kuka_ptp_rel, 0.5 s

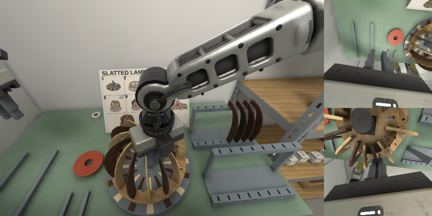R joints 121 6 -115 111 -66 62 62, 320 21 185, 1 -1 -100, 50 -86 1, 4. L joints 133 79 -119 102 -79 101 22, 379 420 272, 0 0 -100, -2 -100 0, 18. Torso joints 421. Base. Head 2 38. Camera 126 4 507, 78 3 -62, 4 -100 0

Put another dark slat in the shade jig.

R: PTP_REL {A1 -0.40, A2 -0.27, A3 -0.30, A4 -0.14, A5 -0.44, A6 -0.32, A7 0.18}
R: GRIP(0.0)
